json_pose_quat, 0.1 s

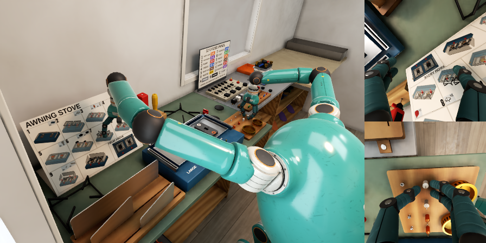R 498 -351 34, 1 -1 -100, -99 -14 -1, 18, tips 0 -18 145, 12 17 147, -12 17 147. L 620 384 153, 2 1 -100, 52 85 2, 115, tips 0 67 145, 12 -65 146, -12 -65 146. Base. Camera -131 729 752, 62 -56 -55, -65 -76 5
{"right": {"position": [0.498, -0.351, 0.034], "rotation": [0.000, 0.756, -0.655, 0.005], "gripper": 0.018, "thumb": [0.000, -0.018, 0.145], "index": [0.012, 0.017, 0.147], "middle": [-0.012, 0.017, 0.147]}, "left": {"position": [0.620, 0.384, 0.153], "rotation": [0.009, 0.269, 0.963, 0.007], "gripper": 0.115, "thumb": [0.000, 0.067, 0.145], "index": [0.012, -0.065, 0.146], "middle": [-0.012, -0.065, 0.146]}, "base": [0.000, 0.000, 0.000]}

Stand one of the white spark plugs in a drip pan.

{"right": {"position": [0.498, -0.352, 0.034], "gripper": 0.008, "thumb": [0.000, -0.013, 0.145], "index": [0.012, 0.012, 0.147], "middle": [-0.012, 0.011, 0.147]}, "left": {"index": [0.012, -0.066, 0.147]}}
